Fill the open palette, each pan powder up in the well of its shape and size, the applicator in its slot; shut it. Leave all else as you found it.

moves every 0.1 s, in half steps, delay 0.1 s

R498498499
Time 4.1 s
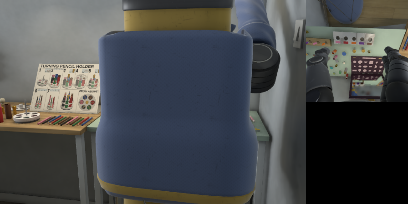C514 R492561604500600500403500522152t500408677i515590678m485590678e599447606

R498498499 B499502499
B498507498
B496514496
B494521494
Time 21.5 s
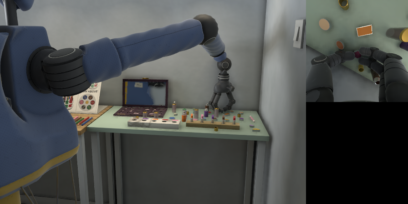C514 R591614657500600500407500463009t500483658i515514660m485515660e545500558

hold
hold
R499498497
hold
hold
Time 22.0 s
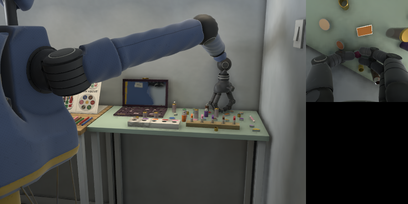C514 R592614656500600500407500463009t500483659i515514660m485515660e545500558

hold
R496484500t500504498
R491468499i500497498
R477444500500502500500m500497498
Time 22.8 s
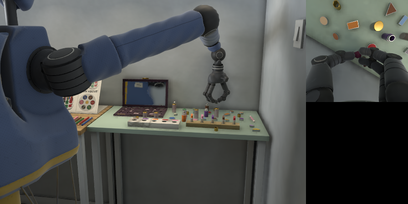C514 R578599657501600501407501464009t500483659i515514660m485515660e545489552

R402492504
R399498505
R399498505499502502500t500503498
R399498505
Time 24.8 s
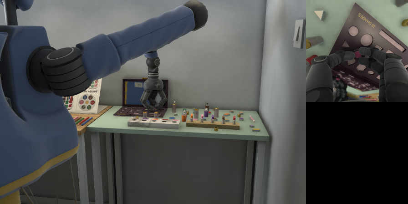C514 R495609660500600499405500468009t500483659i515514660m485515660e536486565

hold
R495500501
R495502501
R495504501
R496506500
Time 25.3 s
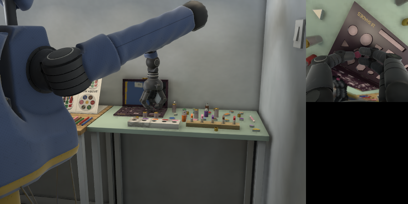C514 R495610660500600499405500468009t500483659i515514660m485515660e536487565

R498506499
R498506499
R498506499
R498506499
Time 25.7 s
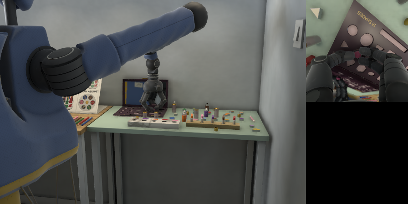C514 R495612660500600500405500468009t500483659i515514660m485515660e536488566

R497504501
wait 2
Rt500502499i500498499m500498499
Rt500501500i500499500m500499500
Rt500499500i500501500m500501500
Rt500498500i500502500m500502500
Rt500496500i500504500m500504500
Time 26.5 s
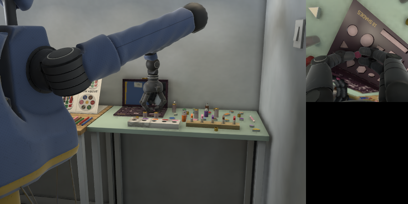C514 R495613660500600500405500468009t500483658i515515661m485515660e536488566

hold
Rm500503500
Ri500503500m500503500
hold
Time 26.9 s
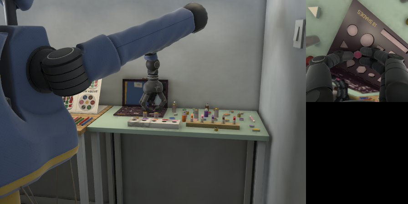C514 R495613660500600499405500468017t500479658i515518660m485519660e536488566

Rm500501500
hold
Ri500501501
hold
R498494499t500503500i500498500m500497500
R499482497t500503499i500498499m500498499
R505466496t500505498i500495498m500496499
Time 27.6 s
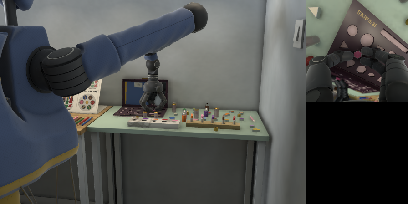C514 R495611660500600499405500468015t500481658i515518660m485518660e536487565

R522444487t500507497i500494497m500495498e502468478
R542432476498498499500t500499500i500499500m500499500
R566446465500496500500t500501500i500499500m500498500
R585472456500494500500t500496503i500503502m500502502
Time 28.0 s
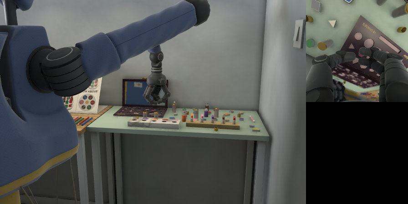C514 R504600655500600500406500467009t500484657i515515659m485515659e539480556

R597488451500492500500t500498502e534500436
R599494452500494500500m500502501e531500437
R601496449498494499500m500501500e530504439
R599496448499494497500e529508440
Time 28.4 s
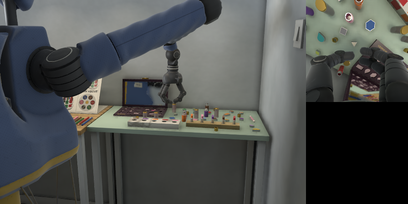C514 R527599645499600499408499462012t500482659i515517660m485517660e547480542

R599496448501494498500e526508441
R599496448500492500500e524510444
R599498448500492500500e521510450
R600498451499494497500
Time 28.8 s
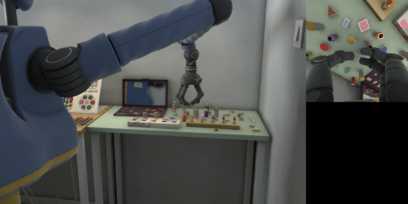C514 R549599634499600500410499456012t500482659i515517660m485517660e552481528

R600496451499494497500
R598496449501494498500
R598496449501494498500e511508462
R595498450499494497500
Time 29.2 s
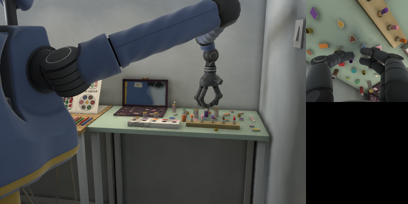C514 R572599623499600500412499452013t500482659i515517660m485517660e556483517

R579504461499494497500
R561514469
R536518480499498497500
R516514489501498498500
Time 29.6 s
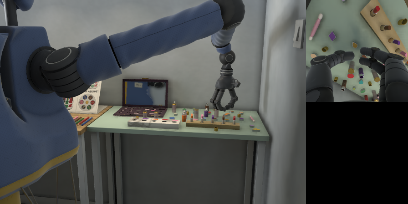C514 R587602616500600500414499449013t500482659i515517660m485517660e557486513

R504504498
hold
R497496501
hold
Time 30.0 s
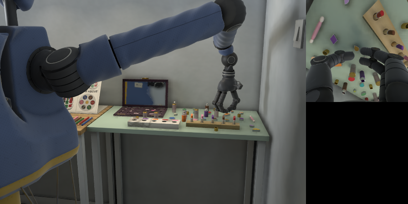C514 R588603615500600500414500449013t500482659i515517660m485517660e558486513

R498500499
R499516502
R501532503
R499540502
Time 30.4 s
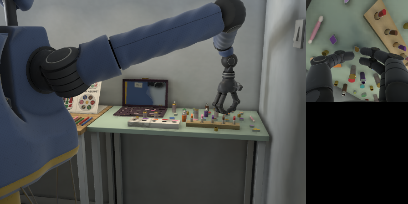C514 R588607616500600500414500449013t500482659i515517660m485517660e558489514

R497536501e512542507
R497528498e511538504
R498516499e506522506
R496504500e503512507
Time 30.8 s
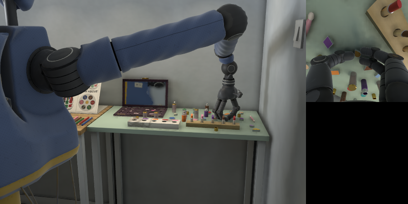C514 R588614616500600500414500449013t500482659i515517660m485517660e560494514

hold
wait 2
R499496502t500505500i500495500m500495500
hold
R499496502t500505500i500495500m500495500
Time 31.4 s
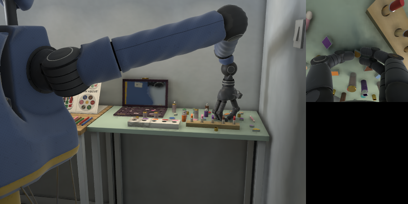C514 R588614616500600500414500449009t500484659i515515660m485515660e560494514

Rt500504500i500495500m500495500
Rt500499500i500500499m500495500
Ri500500499m500494499
Rt500500499i500499499m500499499
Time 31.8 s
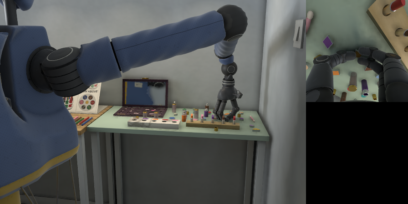C514 R588614616500600500414500449004t500485660i515513661m485511661e560494514

Rt500501500i500500501m500501500
Rt500501500i500501501m500503500
Rt500499500i500502500m500504500
Rt500497500i500504500m500505500
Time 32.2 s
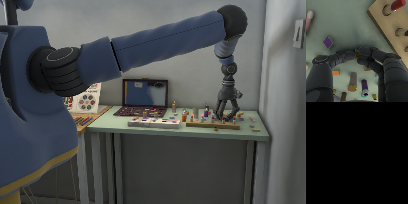C514 R588614616500600500414500449005t500485659i515514661m485512661e560494515

Rt500496500m500505500
Rt500498500i500503500m500504500
Rm500502500
hold
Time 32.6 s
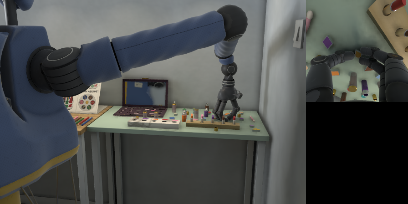C514 R588614616500600500414500449013t500482659i515517661m485517661e560494515

hold
R497482498i500499500
R497466498t500500499i500499499
R496448500
R496442500
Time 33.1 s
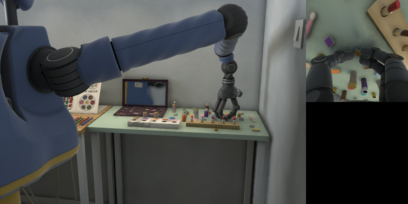C514 R588610616500600500414500449012t500482659i515517660m485517661e559492513

R496460500
R498482499
hold
R498496499
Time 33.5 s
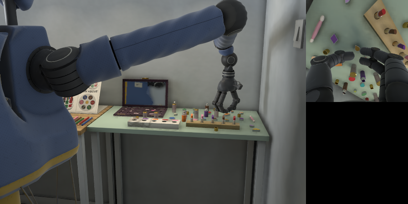C514 R588603616500600500414500449012t500482658i515516660m485517661e559490513

hold
hold
R497514501498502499500
R497534501498506499500
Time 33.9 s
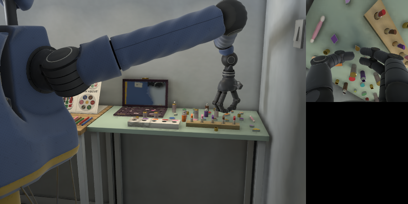C514 R588604616500600500414500450012t500482658i515516660m485517661e559490514

R498542499
R498538499e503518507
R497526498e502514508
R496514500
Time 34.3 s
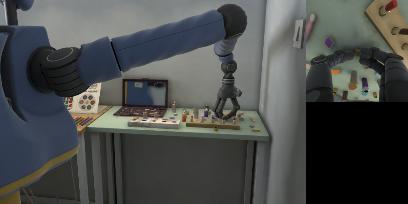C514 R588613616500600499413500452012t500482658i515516660m485517661e560494515

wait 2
R498496499
hold
Rt500504500i500496500m500495499
Rt500505500i500495500
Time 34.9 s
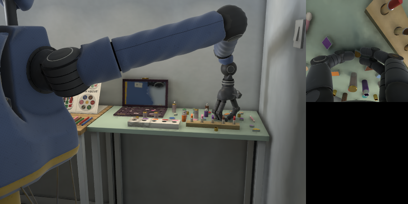C514 R588614616500600499413500451011t500482658i515516660m485517660e560495515

R499496502m500495499
Rt500504500i500495500m500495500
Rt500498500i500495500
Ri500495500m500495500
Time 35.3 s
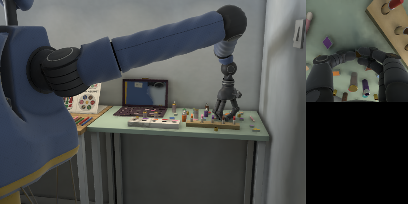C514 R588614617500600499413500451003t500486659i515512661m485512660e560494515

Rt500500499i500498500m500498500
Rt500503499i500499499m500500499
hold
hold
